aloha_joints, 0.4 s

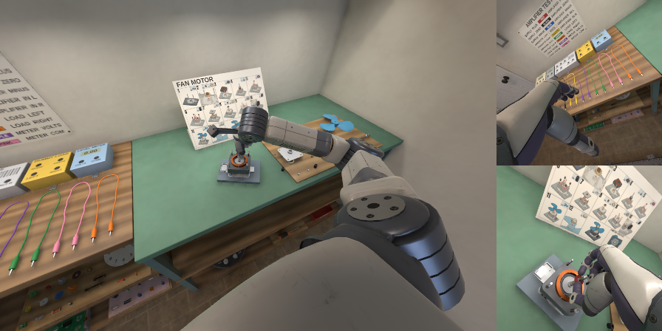R joints 43 59 -40 126 40 -96 73, 509 -291 102, 4 6 -100, 90 -43 1, 6, tips 17 32 107, 19 61 108, 6 45 64, -10 42 57, -22 41 52. L joints 89 97 -51 127 94 -89 31, 380 400 304, 0 0 -100, -100 0 0, 96, tips 15 12 123, 21 -106 124, 4 -106 125, -13 -107 122, -28 -104 102. Torso joints 619. Base. Camera 115 -47 530, 55 -40 -73, -59 -81 0
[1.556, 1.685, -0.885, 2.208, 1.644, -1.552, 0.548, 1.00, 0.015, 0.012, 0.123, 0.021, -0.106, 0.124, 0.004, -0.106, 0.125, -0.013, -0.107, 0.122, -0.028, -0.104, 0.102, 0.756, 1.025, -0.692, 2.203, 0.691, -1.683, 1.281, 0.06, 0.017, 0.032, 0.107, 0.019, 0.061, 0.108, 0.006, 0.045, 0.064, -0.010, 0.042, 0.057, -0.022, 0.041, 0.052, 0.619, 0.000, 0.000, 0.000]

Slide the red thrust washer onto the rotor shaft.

[1.556, 1.685, -0.885, 2.208, 1.644, -1.552, 0.548, 1.00, 0.015, 0.012, 0.123, 0.021, -0.106, 0.124, 0.004, -0.106, 0.125, -0.013, -0.107, 0.122, -0.028, -0.104, 0.102, 0.715, 1.027, -0.708, 2.197, 0.652, -1.642, 1.293, 0.00, 0.017, 0.034, 0.105, 0.019, 0.056, 0.106, 0.006, 0.045, 0.064, -0.011, 0.042, 0.057, -0.021, 0.041, 0.052, 0.619, 0.000, 0.000, 0.000]
